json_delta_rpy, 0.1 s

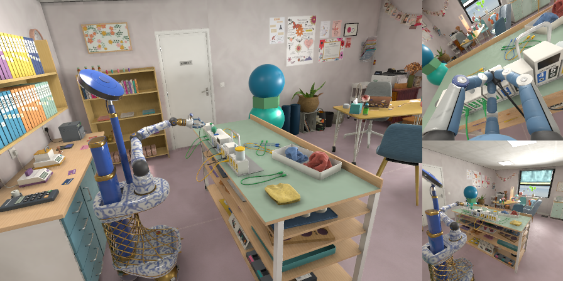R 592 343 1099, 97 -1 -23, -20 -56 -81, 8, tips 0 -8 144, 12 5 146, -13 5 146. Base. Camera 257 -1490 1660, 20 91 -36, 97 -24 -8

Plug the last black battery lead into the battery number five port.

{"arm": {"position": {"x": 2.1, "y": -1.9, "z": -25.2}, "rotation": {"roll": -0.4, "pitch": 1.8, "yaw": -2.0}, "grip": 0.00}}
